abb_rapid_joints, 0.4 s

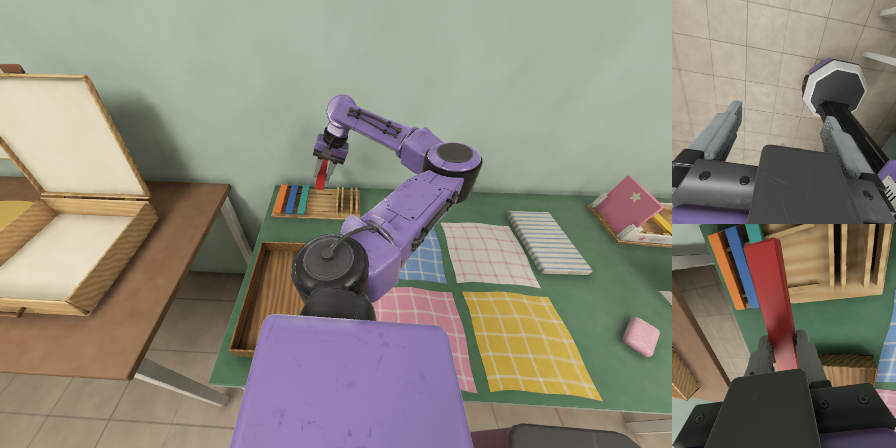R joints 83 138 92 91 -45 -89 66, 146 -729 201, 31 0 -95, -95 -1 -31, 29. L joints 92 113 121 124 -1 -159 85, 270 471 352, 0 0 -100, 0 -100 0, 94. Torso joints 753. Base. Head -86 48. Camera 55 -79 687, 5 -67 -74, -100 -7 0
T_ROB_R: MoveAbsJ [82.8,137.9,91.9,90.6,-44.9,-89.2,66.4], vmax, fine, tool0;
T_ROB_R: g_MoveTo 29.3;
T_ROB_L: MoveAbsJ [91.7,113.1,121.0,124.2,-1.0,-159.3,85.4], vmax, fine, tool0;
T_ROB_L: g_MoveTo 94.0;
Set_torso [753.0];
Set_base [0.0,0.0,0.0];
Set_head [-86.0,48.0];

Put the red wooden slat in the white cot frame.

T_ROB_R: MoveAbsJ [80.8,140.3,95.1,92.8,-41.9,-91.9,67.9], vmax, fine, tool0;
T_ROB_R: g_MoveTo 26.8;
Set_base [0.1,0.0,0.0];
